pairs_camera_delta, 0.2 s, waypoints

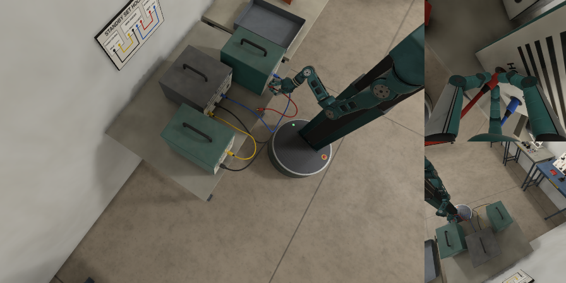R 387 -360 1385, -65 -15 74, 12 -99 -9, 17, tips 0 -17 151, 12 7 150, -16 9 151. Base. Camera 2102, -3 -29 -96

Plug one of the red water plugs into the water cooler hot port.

position x=-3 y=-3 z=+0 rotation rx=+0.0 ry=-0.2 rz=-0.4 grip=-15 thumb thumb_x=-1 thumb_y=+8 thumb_z=-4 index index_x=-5 index_y=-4 index_z=-2 middle middle_x=+11 middle_y=-12 middle_z=-7 | base forward=+0 left=+0 turn_left=+0.0
